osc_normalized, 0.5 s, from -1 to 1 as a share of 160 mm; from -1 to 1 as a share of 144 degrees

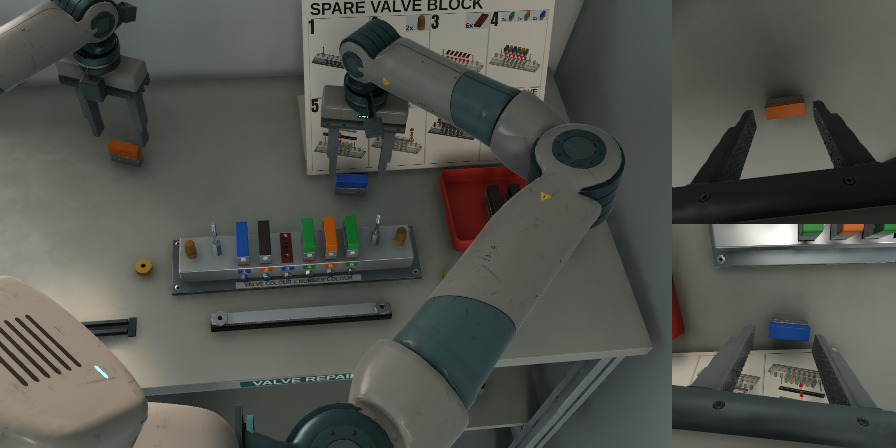R 649 -355 869, 0 0 -100, 18 98 0, 70. L 750 37 871, 0 0 -100, -36 -93 0, 70. Base. Camera -112 -178 1854, 55 -11 -83, -11 -99 5

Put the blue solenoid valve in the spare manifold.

[-0.003, 0.006, -0.079, 0.000, 0.000, 0.000, -0.10, 0.000, 0.000, 0.000, 0.000, 0.000, 0.000, -0.09, 0.000, 0.000, 0.000]
